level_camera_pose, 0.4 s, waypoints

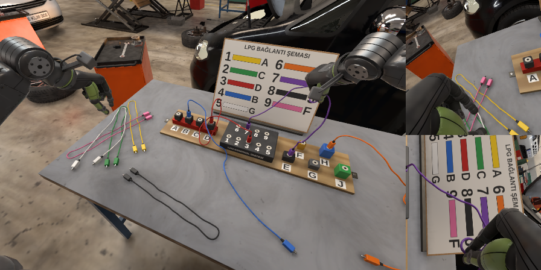R 351 319 470, 46 87 18, -37 0 93, 0, tips 15 43 125, 17 53 126, 6 45 63, -10 43 56, -22 42 51. L -290 342 460, 16 99 -1, -3 0 -100, 12, tips 15 -28 124, 15 -65 125, 6 -44 74, -10 -40 66, -21 -39 60. Base. Head 12 45. Camera 1377, 0 71 70, 100 0 0
R588580368546587518463500593000t500500500i500500500m500500500r500500500l500500500 L427586365516599499497500400012t500500500i500500500m500500500r500500500l500500500 B500500500 E500500

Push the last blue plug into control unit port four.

R605589369545588513472500596000t504535484i506466481l501499501 Lr500500499
